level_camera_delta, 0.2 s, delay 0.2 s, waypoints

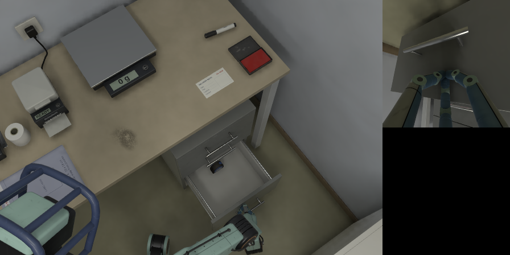R 148 1978 396, -8 62 78, -89 -39 22, 0, tips 0 -10 147, 7 2 147, -6 1 146. Camera 2211, -5 92 38, 100 6 0

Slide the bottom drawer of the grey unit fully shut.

R440500580507495502501t500504497i495497497m503502499
